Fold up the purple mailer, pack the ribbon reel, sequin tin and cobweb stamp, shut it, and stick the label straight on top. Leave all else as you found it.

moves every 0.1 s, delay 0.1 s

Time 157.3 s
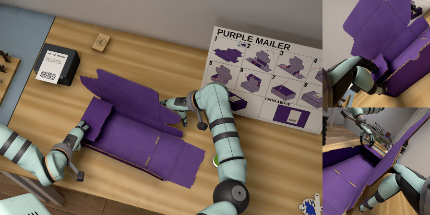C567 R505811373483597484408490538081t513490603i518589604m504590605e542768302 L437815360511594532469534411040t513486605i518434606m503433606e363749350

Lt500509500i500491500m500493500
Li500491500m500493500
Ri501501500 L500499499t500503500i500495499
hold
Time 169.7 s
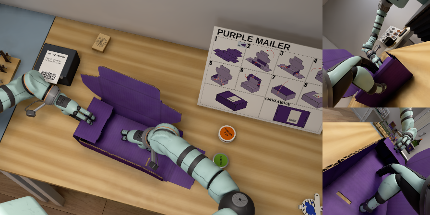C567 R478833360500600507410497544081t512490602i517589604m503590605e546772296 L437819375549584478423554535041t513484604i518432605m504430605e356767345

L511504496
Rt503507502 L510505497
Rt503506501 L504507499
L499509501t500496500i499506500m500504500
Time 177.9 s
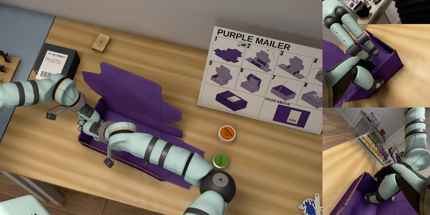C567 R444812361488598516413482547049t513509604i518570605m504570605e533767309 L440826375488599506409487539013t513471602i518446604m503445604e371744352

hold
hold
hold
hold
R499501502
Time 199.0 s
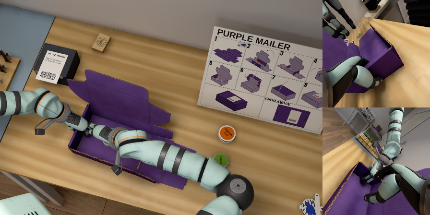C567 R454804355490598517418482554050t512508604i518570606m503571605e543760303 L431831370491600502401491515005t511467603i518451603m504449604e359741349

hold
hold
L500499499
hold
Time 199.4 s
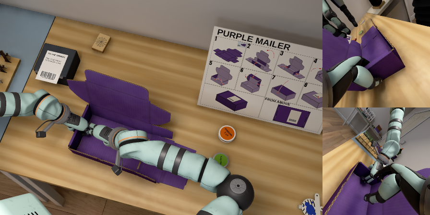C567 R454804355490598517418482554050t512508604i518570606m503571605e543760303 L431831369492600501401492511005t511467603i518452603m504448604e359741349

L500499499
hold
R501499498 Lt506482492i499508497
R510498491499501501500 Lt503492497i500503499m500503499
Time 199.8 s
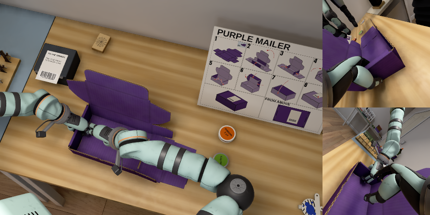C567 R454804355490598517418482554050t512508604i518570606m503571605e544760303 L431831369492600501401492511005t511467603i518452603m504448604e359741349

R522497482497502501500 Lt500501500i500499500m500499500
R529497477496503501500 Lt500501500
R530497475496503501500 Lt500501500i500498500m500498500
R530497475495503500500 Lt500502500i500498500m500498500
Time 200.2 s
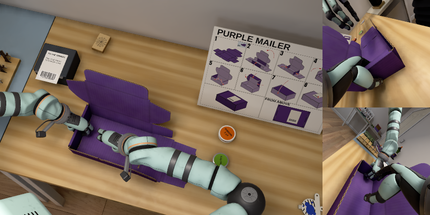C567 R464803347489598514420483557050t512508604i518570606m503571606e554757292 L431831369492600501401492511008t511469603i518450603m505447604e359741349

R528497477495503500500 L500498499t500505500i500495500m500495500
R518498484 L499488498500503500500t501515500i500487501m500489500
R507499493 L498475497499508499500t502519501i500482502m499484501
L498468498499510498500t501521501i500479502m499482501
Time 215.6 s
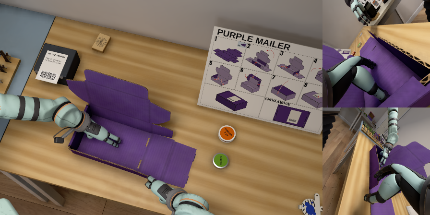C567 R495817316490599511432486572050t512508604i518570606m503571606e556747242 L449834364505600506404503529081t513511603i518411604m504411604e367750355

Lt500498500
hold
hold
hold
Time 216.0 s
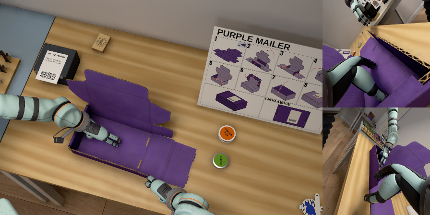C567 R495817316490599511432486572050t512508604i518570606m503571606e556748243 L449834364505600506404503529081t513511602i518411604m504410605e367751355

hold
Lt500497500
Lt500496501
Lt500495501
Lt500493502m498500501
Lt500492502
Lt500491502
Lt500492502
hold
Lt500493501
Lt500494501m498501502
hold
Lt500496500
hold
Lt500496501
Lt500495501m498502501
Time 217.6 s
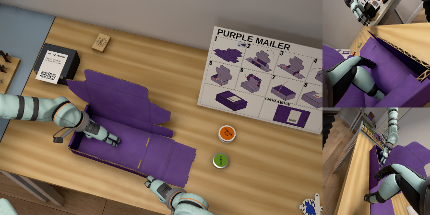C567 R495817316490599511432486572050t512508604i518570606m503571606e556748243 L449833364505600506405503530081t513510602i518411604m503409606e367750355

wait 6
Lm498502501
hold
hold
hold
Lt501495501m499503501
hold
hold
Lm498503502
Rt508505501i500506499m500502500
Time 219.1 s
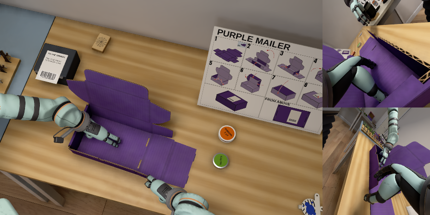C567 R495817316490599511432486572050t512508604i518570606m503571606e556747243 L449834364504600507405502530081t513510602i518411604m504410604e367750355

Rt531520497i501519497m500513501
Rt545540485i503534489m500532497
Rt538556470i504540480m500547487 Lm498504502
Rt509561461i503530480m500539484
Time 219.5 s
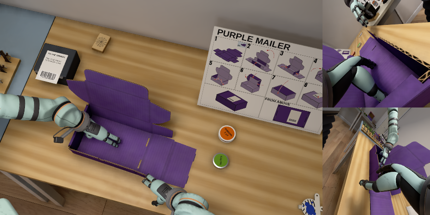C567 R495817316490599511432486572049t550532599i520596600m503592606e556747243 L449834364505600507405502530081t513510602i518411604m503410605e367750355

Rt489546469m500524486
Rt488524482i501505495m500509492
Rt494507495i501499502m500502498
Rt496496506i501492508m500468516
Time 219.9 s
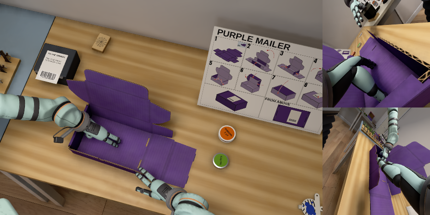C567 R495817316490599511432486572024t551585563i522618584m503624590e556747243 L449834364505600507405503530081t513510602i518411604m503410605e367750355

Rt491489513i501482515m501424505
Rt483484515i502479514m501414469
Rt481485510i501484510m501441452
Rt487491504i501490505 Lt500495501
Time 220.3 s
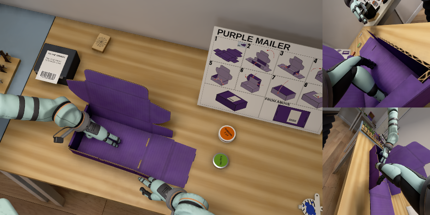C567 R495817316490599511432486572000t538573577i524599599m504540583e556747243 L449834364505600507405503530081t513510602i518411604m503410605e367750355

Rt493496500i500495502
Rt497497501m500500494 Lm499505502
Rt499498501m500501495
Rt500498501
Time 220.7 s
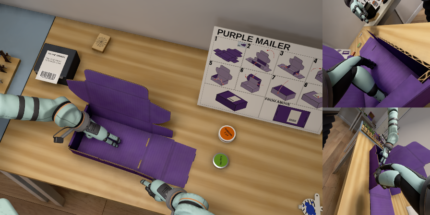C567 R495817316490599511432486572000t528567579i524592602m505533557e556747243 L449834364505600507405503530081t513510602i518411604m503410605e367750355

Rt500499500
hold
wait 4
R499512495502508499500
R497525490504515499500
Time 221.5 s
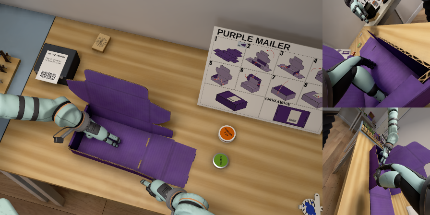C567 R495817316491599511434486573000t528566579i524592602m505534554e556750241 L449834364505600506405503530081t513511602i518411604m504410605e367750355

R495527489505517500500
R497526490505518500500
R502521495505515500500
R507515501504511500500
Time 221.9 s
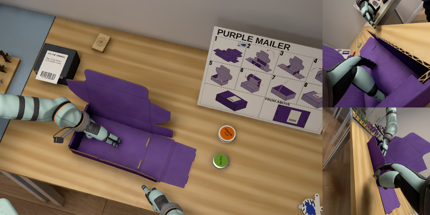C567 R493828312495598518452481586000t528566579i524592602m505534554e554763235 L449834364505600507405503530081t513511602i518411604m504410605e367750355

R511508510501504500500
R514500518498497500500
R514495523497492500500
R511494525496490501500
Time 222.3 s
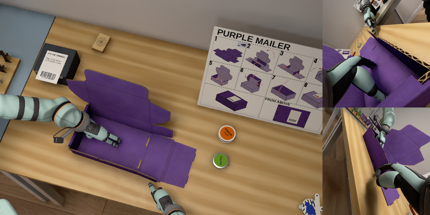C567 R499832317495598520456480588000t528566579i524592602m505534554e554764238 L449834364505600507405503530081t513510602i518411604m503410605e367750355

R507494527495488501500
R504494528496487501500
R502494528498486500500e495472544
R499496528499485500500e493488536
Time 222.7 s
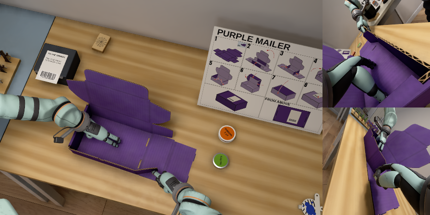C567 R501830329491599513440484579000t528566579i525591602m505534554e554751256 L449834364505600506405503530081t513511602i518411604m504410605e367750355

R493497527499483500500i499502499e493510526
R488499524498482501500e492522523 Lm498505502
R486501522498482502500i499503499 Lm498506503
R483503520498482502500i500502500
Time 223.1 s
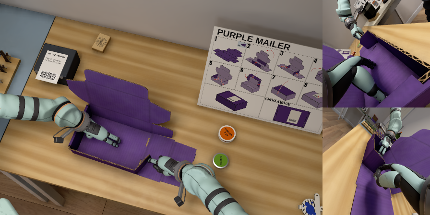C567 R499830339488599509424485563000t528566579i524591602m505534554e552756265 L449834364505600507405503530081t513510602i518411604m503410605e367750355

R480506515497483501500
R478508511497483501500 Lm498505502
R478508506498485502500i501502499
R478508502498487502500i501501499 Lt501495501
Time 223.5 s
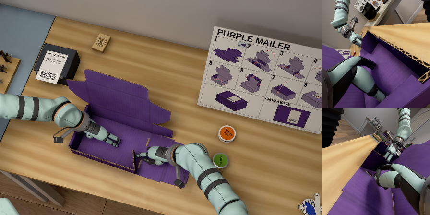C567 R490832345484599501410485540000t528566579i523593602m505534554e545765276 L449833364505600506405503530081t513510602i518411604m503411606e367750355

R481508498498489501500
R485506495499492501500 Lm498505501
R492503496499496501500
hold
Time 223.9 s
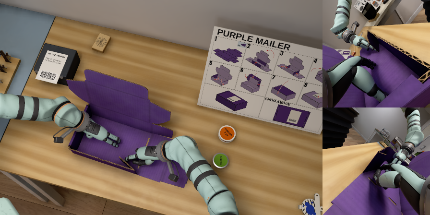C567 R482836345482598495405483525000t528566579i524593602m505534554e540770282 L449833364505600506405503530081t513510602i518411604m503411606e367750355

Lm498505501
hold
Ri501500500
hold
hold
Ri501499501 Lm498505502
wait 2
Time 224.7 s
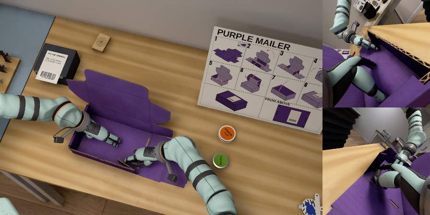C567 R481836344481598495404483524000t528566579i525593602m505534554e539771282 L449834364504600507405502530081t513510602i518411604m503410605e367750355

hold
R500500500i500501500
hold
R500501500
Ri500499500
Ri500499500 Lm499505502
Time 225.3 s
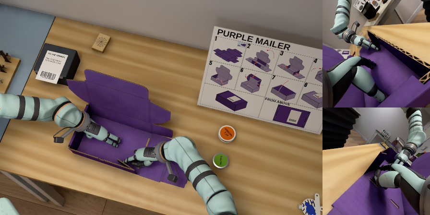C567 R481836344481598495404483524000t528566579i524594602m505534554e539771282 L449834364504600507405502530081t513510602i518411604m503410605e367750355

Ri500500499
hold
hold
Ri501499500
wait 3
Ri500499500
hold
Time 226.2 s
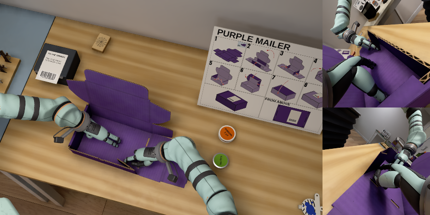C567 R481836344481598495404483524000t528566579i524592602m505534554e539771282 L449833364504600506405502530081t513510602i518411604m504410605e367750355

hold
R511499503501506499500i500499500
R522498506502512498500i500499501e509492489 Lm498505503
R525497502503515498500e513489484
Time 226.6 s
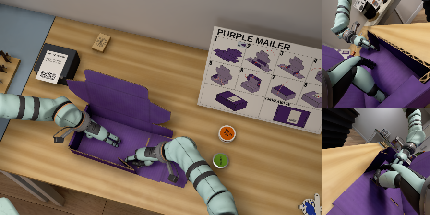C567 R485836345482598497406484530000t528566579i524591602m505534554e542769280 L449833364504600506405502530081t513510602i518411604m504410605e367750355

R524497497503516498500i501502500 Lt501496501
R522497491503517498500i500502500 Lm498505502
R521497487503518498500
R517494482502518499500 Lt502496501
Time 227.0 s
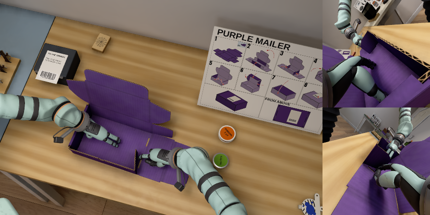C567 R495835343486599506416485553000t528566579i524592602m505534554e549763269 L449833364505600506405503530081t513509603i518411604m503411606e367750355

R514490479502517499500 Lm498504501
R515488481501514500500
R517491487500509500500
R525499502500500499500
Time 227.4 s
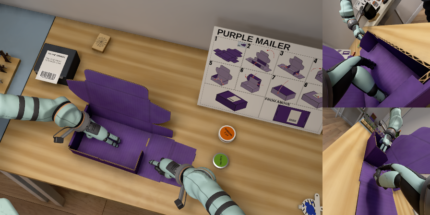C567 R502832336489599511430484570000t528566579i524592602m505534554e553755261 L449833364505600506405503530081t513510603i518411604m503411606e367750355

R532507515500493500500
R530507525 Lm499504501
R526503531e493514518
R523501535500503500500
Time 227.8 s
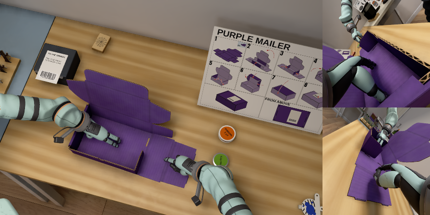C567 R514833341488599511428484567000t528566579i524592602m505534554e552761259 L449833363505600507405503530081t513510603i518411604m503411605e367750355

R520500537500505499500
R515501538500505499500
R507500537500504499500 Lm498503502
R494497526498502500500
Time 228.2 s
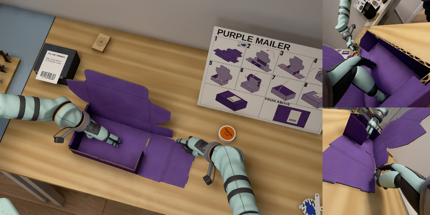C567 R524834358488599511431484571000t528566579i524592602m505534554e546768274 L449833364504600507405502530081t513510603i518411604m504411605e367750355

R483494513497500500500
R483493499497496500500e498492507
R487493488498492500500e502492498
R489493482500489500500e505496493
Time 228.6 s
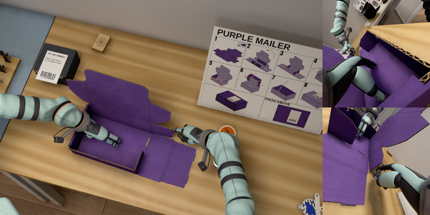C567 R518832362487599507430486570000t528566579i524592602m505534554e544766277 L449833364505600507405502530081t513509603i518411604m504410605e367750355

R487495480501487501500i501501499e505499491
R482496482502488500500
R478496486503491499500
R475498490503496499500
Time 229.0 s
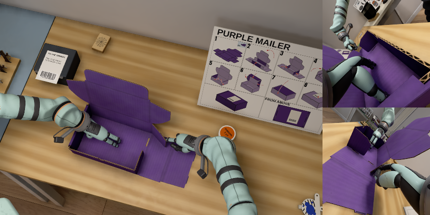C567 R512830354487599506419485557000t528566579i524592602m505534554e546764273 L449833364505600507405502530081t513509603i518411604m503410605e367750355

R474500493503501499500i501500500
R473502497504506499500
R473505500505509499500
R474507504505511499500e496486513
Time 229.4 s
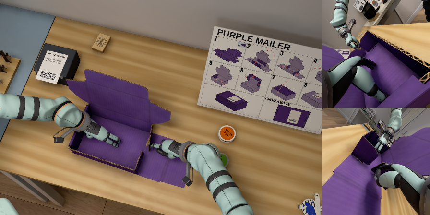C567 R501830351489599512419484557000t528566579i524592602m505534554e548763272 L449833364505600507405502530081t513509603i518411604m503410605e367750355

R476508508504512500500e491478524
R481507510504511500500i500501499e489482525
R483506510503507501500e493507511
R486505512503507501500i500502499e496532497
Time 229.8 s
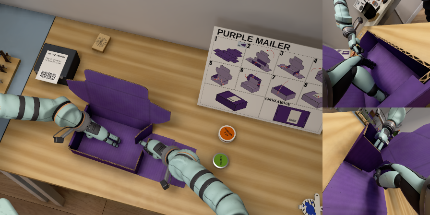C567 R491834354493598520430481569000t528566579i525591602m505534554e544755280 L449833364505600507405502530081t513509603i518411604m503410605e367750355

R493506514503508500500e496536494
R497505512502506500500
R498502506501503500500i499500500 Lm499503501
hold
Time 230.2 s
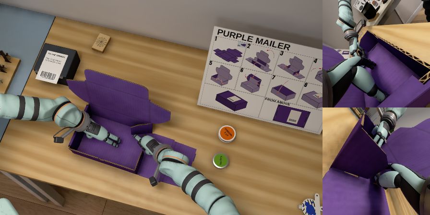C567 R486837359494597524437478574000t528566579i525593601m505534554e543767279 L449833364505600507405502530081t513509603i518411604m503410605e367750355

hold
Ri500500501
hold
hold
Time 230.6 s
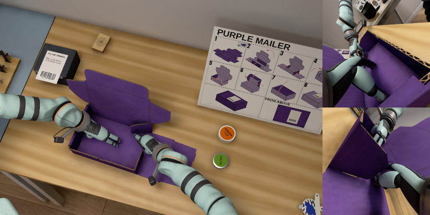C567 R486837360494597525438477575000t528566579i524592602m505534554e543768279 L449833364504600507405502530081t513509603i518411604m504410605e367750355

Ri500501500
hold
Ri499502499
Ri499501499 Lm498503502
hold
Ri499501499
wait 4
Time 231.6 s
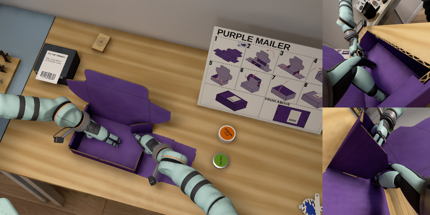C567 R486837360494597525438477575000t528566579i524592602m505534554e542768279 L449833364505600507405502530081t513509603i518411604m503410605e367750355

R500499501
hold
hold
Ri500501500
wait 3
Ri501500500e499497502
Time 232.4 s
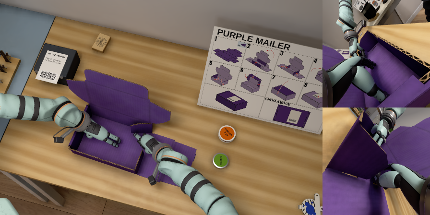C567 R486836360494597525438477575000t528566579i524592602m505534554e542768279 L449833364505600507405502530081t513509603i518411604m503410605e367750355

Re499487508
Re498479513
Re497479513
Re496481511
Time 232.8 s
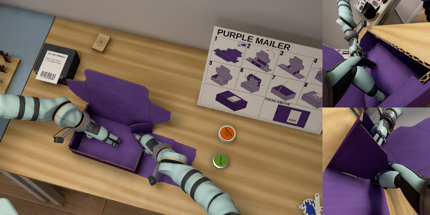C567 R486836360494597525438477575000t528566579i525592602m505534554e542761283 L449833364505600507405502530081t513509603i518411604m503410605e367750355

Ri499501500e495484510
Re495487509
Ri499501499e496489508
Ri499502499
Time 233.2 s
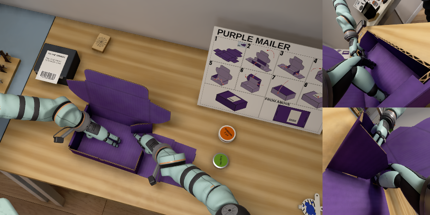C567 R486836360494597525437477575000t528566579i525592602m505534554e540756286 L449833364505600507405502530081t513509603i518411604m503410605e367750355

hold
hold
Ri500501500
hold
